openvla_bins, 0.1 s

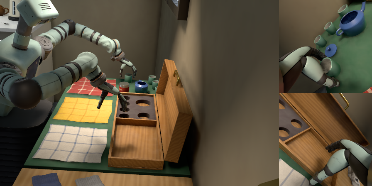R -111 57 1229, -8 91 40, 100 7 4, 81, tips 13 -10 103, 18 89 104, 3 90 105. L -74 -105 1889, -8 91 40, -99 -3 -14, 65, tips 13 -1 105, 18 -78 105, 4 -78 105. Base. Camera 1483, 8 -91 -40

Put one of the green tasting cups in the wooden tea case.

128 128 128 128 128 128 255 128 128 128 128 128 128 128 128 128 128 128 128 128 128 128 180 128 126 128 128 130 128 128 130 128 128 128 128
